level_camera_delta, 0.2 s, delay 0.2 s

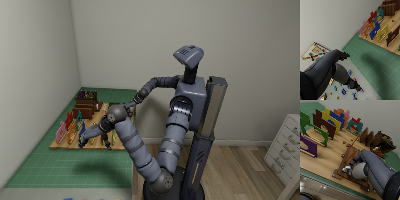R -118 705 1043, -2 99 -15, -100 -2 -1, 0, tips 15 39 125, 16 56 126, 6 45 62, -10 43 56, -22 42 51. L -197 538 562, 0 100 0, 97 0 -23, 96, tips 15 12 123, 21 -106 124, 4 -106 125, -13 -107 122, -28 -104 102. Base. Camera 784, 3 46 89, 100 -7 0

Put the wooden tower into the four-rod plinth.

R500500502500499501500t503515495i502485494m500500500r500499500l501500500 L500500500 B500500500
